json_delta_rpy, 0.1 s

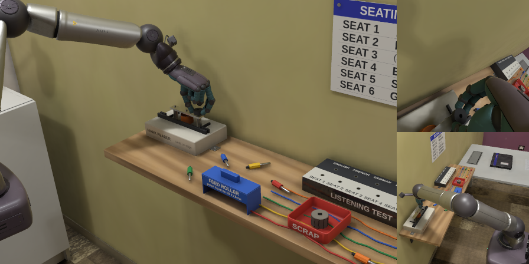R 667 -21 99, 0 -1 -100, 60 -80 1, 19, tips 15 29 124, 24 62 125, 6 63 125, -10 43 56, -22 42 51. Base. Camera -115 -1101 701, 52 72 -45, 79 -61 -8

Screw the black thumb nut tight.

{"arm": {"rotation": {"roll": 0.0, "pitch": 0.0, "yaw": 1.5}, "grip": 0.05, "thumb": {"thumb_x": -1.0, "thumb_y": -6.0, "thumb_z": 2.0}, "index": {"index_x": 1.0, "index_y": 3.0, "index_z": 1.0}, "middle": {"middle_x": 0.0, "middle_y": 3.0, "middle_z": 2.0}}}
